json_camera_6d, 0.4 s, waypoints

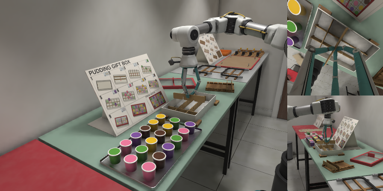R 222 0 1052, 7 94 32, 58 -30 76, 0, tips 0 -7 199, 4 3 199, -4 3 199. Base. Camera 482, -4 -93 -37
{"arm": {"position": [0.222, 0.000, 1.052], "rotation": [-0.814, -0.132, 0.565, 0.576, -0.301, 0.760], "gripper": 0.000, "thumb": [0.000, -0.007, 0.199], "index": [0.004, 0.003, 0.199], "middle": [-0.004, 0.003, 0.199]}, "base": [0.000, 0.000, 0.000]}

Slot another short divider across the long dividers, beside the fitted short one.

{"arm": {"position": [0.222, 0.013, 1.058], "rotation": [-0.807, -0.114, 0.580, 0.583, -0.310, 0.751], "gripper": 0.009, "thumb": [0.000, 0.006, 0.194], "index": [-0.011, -0.006, 0.191], "middle": [0.011, -0.006, 0.191]}, "base": [0.000, 0.000, 0.000]}
